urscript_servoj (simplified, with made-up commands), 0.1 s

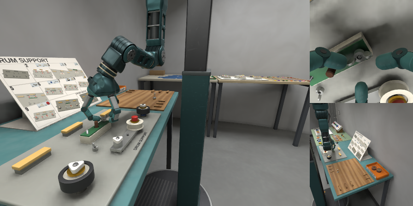R joints -88 -1 102 -31 -76 -127, 148 334 38, 0 0 -100, -81 -59 0, 42, tips 0 -30 137, 25 15 137, -25 15 137. Torso joints 824. Base. Camera -168 720 234, 33 -90 -28, -94 -34 -1
servoj([-1.5353, -0.0180, 1.7763, -0.5475, -1.3216, -2.2145])
rq_move(182)
set_thumb([0.000, -0.030, 0.137])
set_index([0.025, 0.015, 0.137])
set_middle([-0.025, 0.015, 0.137])
set_torso([0.824])
set_base([0.000, 0.000, 0.0000])

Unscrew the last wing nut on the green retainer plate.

servoj([-1.4767, 0.0088, 1.7475, -0.5206, -1.2894, -2.2656])
rq_move(184)
set_thumb([0.000, -0.029, 0.136])
set_index([0.025, 0.014, 0.137])
set_middle([-0.025, 0.014, 0.137])
set_base([0.000, 0.000, 0.0006])
